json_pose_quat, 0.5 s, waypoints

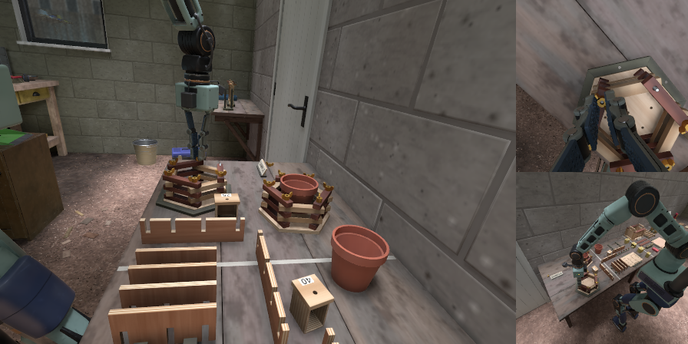R 328 445 99, 0 0 -100, 89 -45 0, 11. Base. Camera 379 -252 334, 16 91 -38, 99 -14 8
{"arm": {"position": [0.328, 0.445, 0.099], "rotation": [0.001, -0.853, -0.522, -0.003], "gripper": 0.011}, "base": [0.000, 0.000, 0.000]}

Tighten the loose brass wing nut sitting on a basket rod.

{"arm": {"position": [0.327, 0.445, 0.099], "rotation": [0.000, -0.978, -0.209, 0.002], "gripper": 0.007}}
